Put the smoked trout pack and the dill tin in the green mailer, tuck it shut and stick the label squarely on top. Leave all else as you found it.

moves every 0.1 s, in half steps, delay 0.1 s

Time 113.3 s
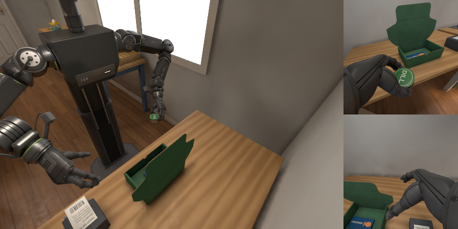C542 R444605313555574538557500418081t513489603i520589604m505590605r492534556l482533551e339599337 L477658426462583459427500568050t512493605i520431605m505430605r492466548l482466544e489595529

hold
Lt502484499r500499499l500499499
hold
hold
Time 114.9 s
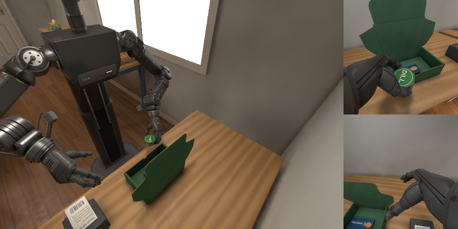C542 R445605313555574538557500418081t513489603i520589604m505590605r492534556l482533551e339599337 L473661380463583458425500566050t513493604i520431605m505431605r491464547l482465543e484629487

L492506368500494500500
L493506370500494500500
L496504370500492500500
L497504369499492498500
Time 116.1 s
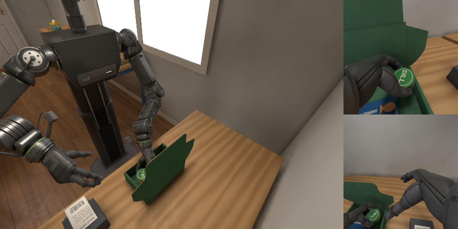C542 R444605313555574538557500418081t513489603i520589604m505590605r492534556l482533551e339599337 L471663339466583455420500560050t513493604i520431605m505431605r491464547l482465543e474629449

hold
Lt499484499i500506500
L502498503
hold
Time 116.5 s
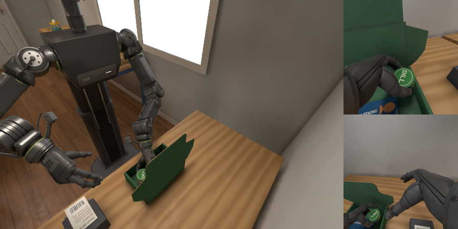C542 R444605313555574538557500418081t513489603i520589604m505590605r492534556l482533551e339599337 L471663339466583455420500560050t512493604i520431605m505430606r491464547l482465543e474629449

hold
hold
hold
L501524504t502484499
L502552506
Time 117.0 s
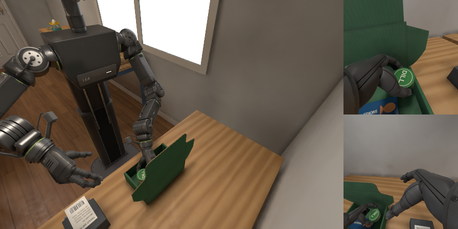C542 R444605313555574538557500418081t513489603i520589604m505590605r492534556l482533551e339599337 L471664339466583455420500560050t512493604i520431605m505430606r491464547l482465543e474629449

L502580506
L501594504
L501594504
L501584504
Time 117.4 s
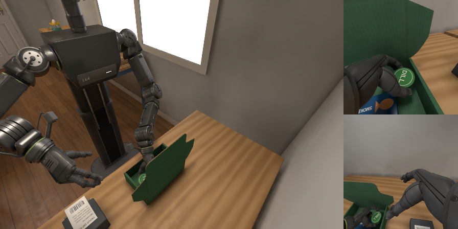C542 R444605313555574538557500418081t513489603i520589604m505590605r492534556l482533551e339599337 L472678339466583455420500560050t512493605i520431605m505430606r491464547l482465543e470631448

L499562506
L502542506
L502522506
hold
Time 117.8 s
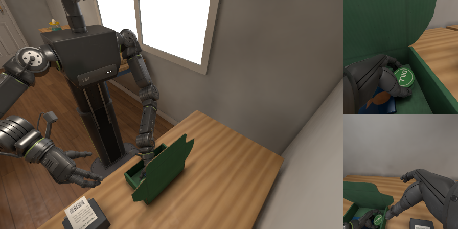C542 R444605313555574538557500418081t513489603i520589604m505590605r492534556l482533551e339599337 L472687339466583455420500560050t512493605i520431606m505430606r491464547l482465543e467632447

hold
hold
hold
R510522497500502500500t500505501i500492501m500494500 Lt501492500i500503500m500504499
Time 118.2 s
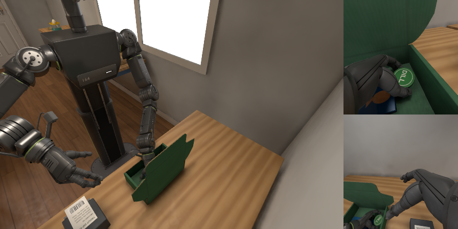C542 R444605313555574538557500418081t513489603i520589604m505590605r492534556l482533551e339599337 L472687340466583455420500560050t512493605i520431606m505430606r491464547l482465543e467632447

R521544492500504497500t500511501i500486501m500489500 L500496503t499500500i500501500m500501500
R531562488502506496500t500511501i500486501m500488500 L500494503t500501500i500499500m500499500
R532570487502508496500t500513500i500489500m500488500 L500488503t500501500i500498500m500498500
R534572486502508496500t500512500i500489500m500488500 L498462504t500501500i500497500m500497500e519494506
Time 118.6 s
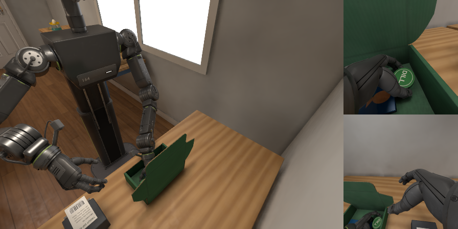C542 R448613311557573538555500416061t513501605i520574606m505577605r492534556l482533551e342604338 L472686340466583455420500560054t512495605i521429606m505429606r491464547l482465543e467632447

R534572486500510497500t500512500i500489500m500488500 L497430507t500502500i500497500m500497500
R534572486500510497500t500503500i500501500m500495500 L493398510t500508500i500491500m500491500r500502502l500501503
R533572488500508497500t501513499i500495499m500495499r500500499l501500499 L490380517499500498500t500512500i500487500m500487500r500502503
R535572487500508497500t500501500i500497500m500498500r501500500 L489378523496498488500t500513498i499488499m500485499r500501505l500502505
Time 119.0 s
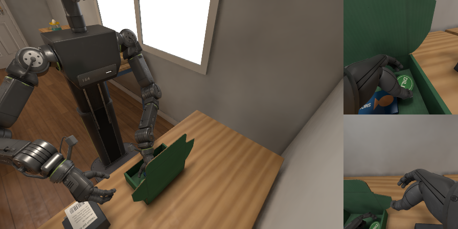C542 R454625308560571535550500414043t513512605i520567606m505567605r492534555l482533550e347610340 L471673341467583455420501560070t512502605i521420606m505420606r491466549l481466545e472632451

R532572487500508497500t500504500m500496500r500500501 L493386527495498479500i499491498r500501503e524496523
R531566488500508497500t500510498i500494499m500494499r500500499 L499400530492496469500l500500502e519498523
R526558489500508497500t502528492i499487497m500486496r500500498l500500498 L505410531489494461500m500498500r500500502l501500501e515498521
R521544492500506497500t500504500i500498500m500497500r500500499l500499500 L508422531489494457500i500499500r500500502l501500501
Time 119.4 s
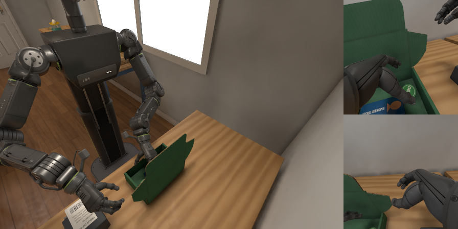C542 R459636305563570534547500412021t513525603i520558604m505559604r492534555l482533549e352615343 L471656345480585452420515558081t512510603i520411604m505410605r491466552l481467548e475631455

R517532496t499491502i500505501m500503502r500500501l500500501 L511428532487494455500
L513432532486494453500r500500502l500500501
L515434531485492452500l500500501
R501500502500502500500 L519436530487492450500
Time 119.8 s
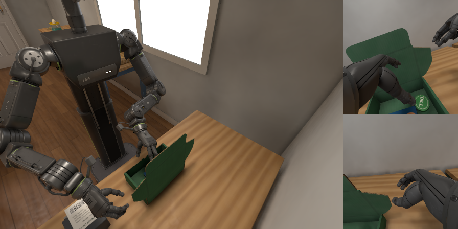C542 R461641304564569533546500411033t512517605i520562605m505562606r492534556l482533550e355617344 L474645349504583445425539553081t512511603i520411604m506410605r491466555l482467549e476632458

L525438529487492450500r500500501
L530438525487492450500e520492515
L538440522487492450500
L546440519487492450500
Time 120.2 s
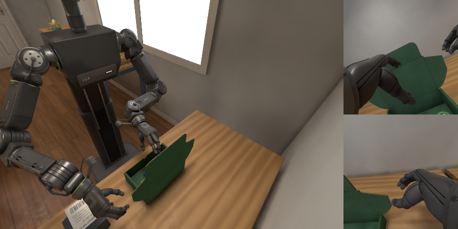C542 R461641304564569533545500411034t512516605i520563605m505562606r492534556l482533550e355617344 L480635353529575440437562547081t512511603i520411604m506410605r491466555l482467550e478631461

L552444514487494450500
L560448509485494452500
L566456499485494452500
L570474482487494458500e521480488
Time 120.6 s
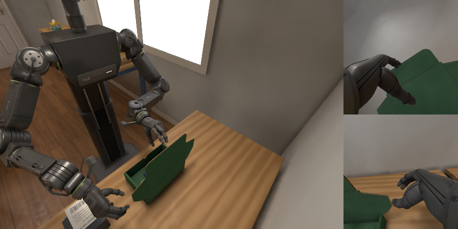C542 R461641304564569533545500411034t512516605i520563605m505562606r492534556l482533550e355617344 L490626354549559436454580539081t512511603i520411604m506410605r491466555l482467550e483629463

L569494463490494465500e515480472
L558506461493496476500
L542506470496498483500
L523504484
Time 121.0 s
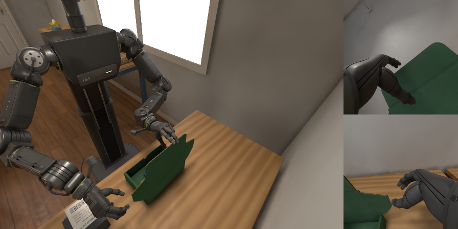C542 R462641304564569533545500411034t512516605i520563605m505562606r492534556l482533550e355617344 L500625348559547435467588534081t512511603i520411604m506410605r491466555l482467550e484626459

L511500495
hold
hold
hold
hold
